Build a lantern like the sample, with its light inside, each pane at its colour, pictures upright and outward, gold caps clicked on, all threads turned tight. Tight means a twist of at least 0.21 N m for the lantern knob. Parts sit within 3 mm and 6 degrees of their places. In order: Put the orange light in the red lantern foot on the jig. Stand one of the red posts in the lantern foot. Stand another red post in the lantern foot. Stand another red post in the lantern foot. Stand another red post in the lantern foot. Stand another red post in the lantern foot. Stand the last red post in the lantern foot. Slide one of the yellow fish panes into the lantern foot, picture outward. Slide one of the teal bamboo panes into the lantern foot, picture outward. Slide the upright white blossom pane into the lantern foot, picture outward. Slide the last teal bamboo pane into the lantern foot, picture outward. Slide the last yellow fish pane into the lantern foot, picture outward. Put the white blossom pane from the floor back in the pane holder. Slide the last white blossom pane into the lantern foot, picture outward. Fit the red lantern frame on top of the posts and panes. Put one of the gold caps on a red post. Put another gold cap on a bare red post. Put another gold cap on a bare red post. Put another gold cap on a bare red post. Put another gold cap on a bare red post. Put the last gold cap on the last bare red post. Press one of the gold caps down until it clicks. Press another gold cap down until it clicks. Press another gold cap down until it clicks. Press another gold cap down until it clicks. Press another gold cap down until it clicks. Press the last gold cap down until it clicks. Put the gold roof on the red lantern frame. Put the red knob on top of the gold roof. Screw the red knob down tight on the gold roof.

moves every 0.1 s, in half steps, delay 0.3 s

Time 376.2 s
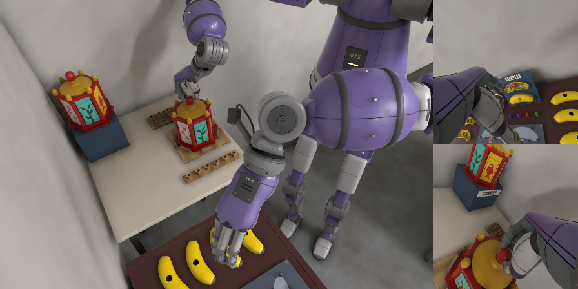C549 R461665441500600499422500562017t506531622i523562624m506566624r490540562e478598499 L495632311500600500558500581096t515512623i521394624m504394625r487393622e585581335

R501500503500540500500t519522493i498495498m499488496e484480476
R501500503500520500500t520518495i498497499m499490497r500501498
Rt519514496i498497499m499491497r500501498
R501502503500502500500t516512497i498498499m499492497
Rt511512497m499490497r500501499
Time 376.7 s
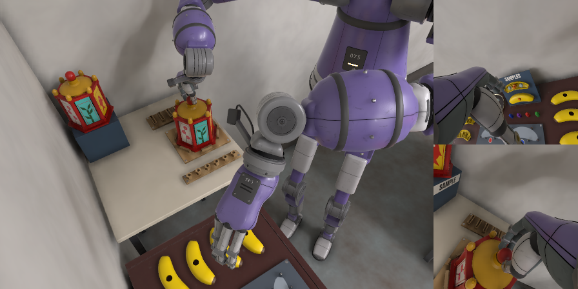C549 R461665441500600500460500592017t506531622i524561624m507566625r490541558e474601490 L494632311500600500558500581096t515512623i521394624m504394625r487393622e585581335

R499500502500500500500t507509498m499493497
R500500500500492500500t500503500i500499500m500498500
R502500501498484499500t493499500i501501500m501501500r500499501
R502498501498478499500t494498499i501502500m501502500
R502498501500466500500t495498499i500502500m500503500
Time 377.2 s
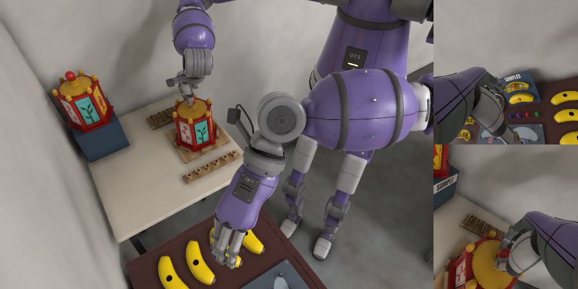C549 R461665441499600500460500592018t519530624i523561624m505565625r490543556e473601489 L494632311500600500558500581096t515512623i521394624m504394625r487393622e585581335

R500500500500434500500t496498499i500503500m500503500
R500498500500406500500t499493500i500507500m500506500r500500502
R500498500500392500500t500493501i500508501m500503500r500499505
R500498500500394500500t501494501m500502500r500499506
R500498500500410500500t501498501r500499506
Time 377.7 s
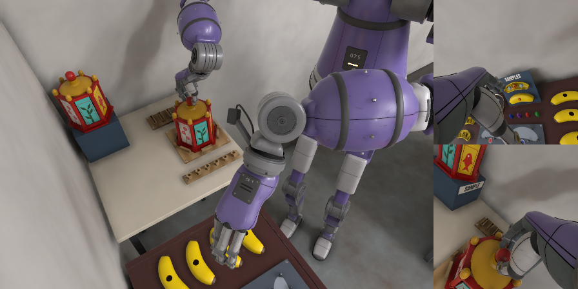C549 R461665441500600500428500569027t514526623i524565624m506570625r490542557e474597494 L494632311500600500558500581096t515512623i521394624m504394625r487393622e585581335

R501498498500430500500t501501500
R501498498499462502500r500500503
hold
R500500500500498500500
hold
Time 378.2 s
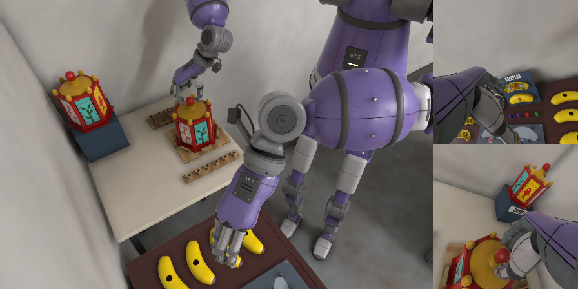C549 R461665441500600501400500497037t514520624i524572625m506573625r490540565e480577505 L495632311500600500558500581096t515512623i521394624m504394625r487393622e585581335

hold
R497498501498500499500t501503500i500497500m500497500
R497498501498498499500t501508500i500496500m500496500
Rt500504500i500496500m500496500
Rt500504500i500496500m500496500
Rt500498500i500496500m500496500
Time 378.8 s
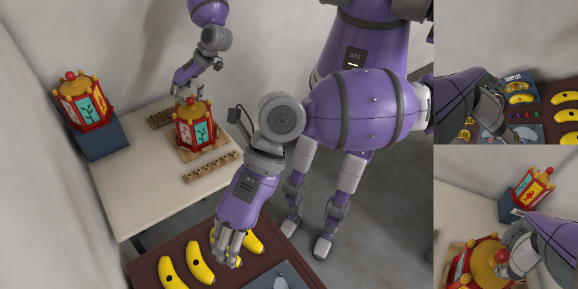C549 R461665441500600500400500495036t515521624i524572625m506572625r490540566e480575506 L495632311500600500558500581096t515512623i521394624m504394625r487393622e585581335

R500502500500506500500i500496500m500496500
R500502500500534500500t500505499i499499500m500499500
R500502500500564500500t502522494i498492498m500492497r500500498
R500502500500578500500t504537485i497484494m499485493r500500497
R500502500500580500500t506541481i497480492m499481491
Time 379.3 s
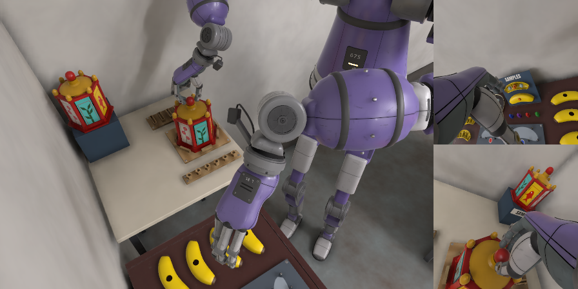C549 R461665441500600500400500496026t515524624i524565625m506565625r490540566e481575506 L495632311500600500558500581096t515512623i521394624m504394625r487393622e585581335

R499502502500578500500t508536483i498482493m499482491r500500497
R501500503502574501500t512534485m500482492r500500497
R501500503503546499500t515530488i498488496m500484493
R502500501t518524491i497492497m499488495r500500497
R502500501500504500500t520519495i497496499m498491497
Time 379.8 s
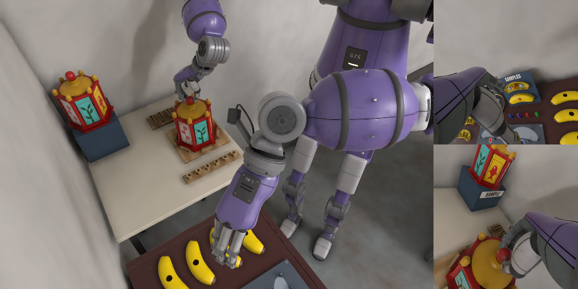C549 R461665441500600499419501558017t506531622i524561624m506564624r490540563e476592497 L494632311500600500558500582096t515512623i521394624m504394625r487393622e585581335

Rt519514497i497498500m498493498r500501497
Rt517511498i498499500m499494498
R500500500501500498500t511507499m500496498
R498500499500492500500t499503499i500496499m501500500r500499501
R498498499498486499500t494500499i500497499m501503501
